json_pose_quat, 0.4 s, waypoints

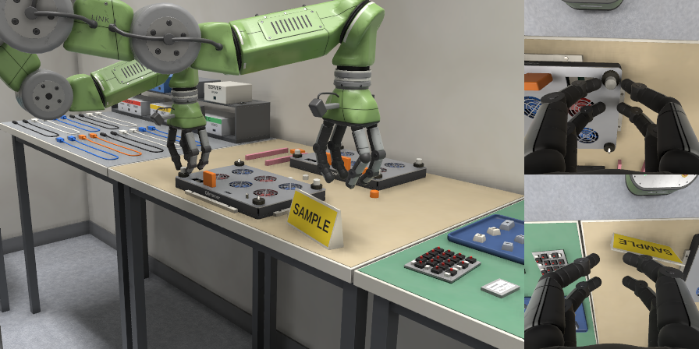R 451 -351 129, 0 0 -100, 0 100 0, 29, tips 18 -23 146, 18 23 147, -18 23 147, -18 -23 147. L 462 135 53, 6 0 -100, 1 100 0, 25, tips 18 19 147, 18 -21 146, -18 -16 146, -18 16 146. Base. Camera -280 -956 382, 64 72 -26, 75 -66 1
{"right": {"position": [0.451, -0.351, 0.129], "rotation": [0.001, -0.001, -1.000, -0.002], "gripper": 0.029, "thumb": [0.018, -0.023, 0.146], "index": [0.018, 0.023, 0.147], "middle": [-0.018, 0.023, 0.147], "ring": [-0.018, -0.023, 0.147]}, "left": {"position": [0.462, 0.135, 0.053], "rotation": [0.029, 0.003, 1.000, 0.001], "gripper": 0.025, "thumb": [0.018, 0.019, 0.147], "index": [0.018, -0.021, 0.146], "middle": [-0.018, -0.016, 0.146], "ring": [-0.018, 0.016, 0.146]}, "base": [0.000, 0.000, 0.000]}

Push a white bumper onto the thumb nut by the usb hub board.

{"left": {"position": [0.462, 0.135, 0.061], "rotation": [0.029, 0.002, 1.000, 0.001], "gripper": 0.021, "thumb": [0.018, 0.019, 0.146], "index": [0.018, -0.019, 0.146], "middle": [-0.018, -0.018, 0.146], "ring": [-0.018, 0.018, 0.146]}}
